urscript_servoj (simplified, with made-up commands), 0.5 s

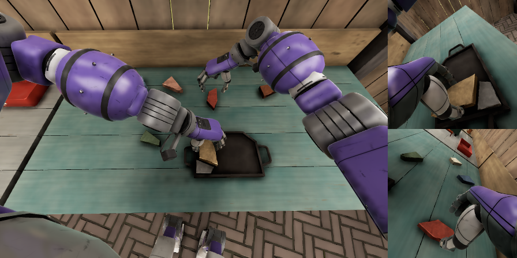R joints 89 6 -55 53 84 -77 -62, 570 54 65, 0 2 -100, -11 99 2, 57, tips 15 11 124, 24 83 126, 6 83 125, -10 40 66. L joints 110 47 -115 135 37 -42 46, 342 26 45, 1 -2 -100, -46 89 -2, 44, tips 15 -15 124, 24 -75 126, 7 -74 125, -10 -43 56. Torso joints 430. Base. Head 15 60. Camera 151 17 476, 48 13 -86, 26 -97 0
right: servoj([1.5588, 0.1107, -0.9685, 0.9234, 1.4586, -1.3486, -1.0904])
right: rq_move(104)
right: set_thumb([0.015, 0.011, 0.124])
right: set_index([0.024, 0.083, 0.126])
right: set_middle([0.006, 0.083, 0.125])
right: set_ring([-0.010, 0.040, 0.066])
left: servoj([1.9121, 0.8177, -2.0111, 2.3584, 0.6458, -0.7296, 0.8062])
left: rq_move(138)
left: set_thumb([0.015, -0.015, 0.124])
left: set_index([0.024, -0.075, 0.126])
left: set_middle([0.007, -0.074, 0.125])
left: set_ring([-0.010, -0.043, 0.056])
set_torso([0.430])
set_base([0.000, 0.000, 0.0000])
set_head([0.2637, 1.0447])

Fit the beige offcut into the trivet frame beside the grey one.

right: rq_move(103)
right: set_ring([-0.010, 0.041, 0.066])
left: servoj([1.8846, 0.8453, -2.0259, 2.3453, 0.6160, -0.7023, 0.7851])
left: rq_move(176)
left: set_thumb([0.016, -0.028, 0.123])
left: set_index([0.023, -0.068, 0.125])
left: set_middle([0.006, -0.067, 0.123])
left: set_ring([-0.010, -0.042, 0.057])
set_base([0.000, 0.000, -0.0001])
set_head([0.2630, 1.0420])
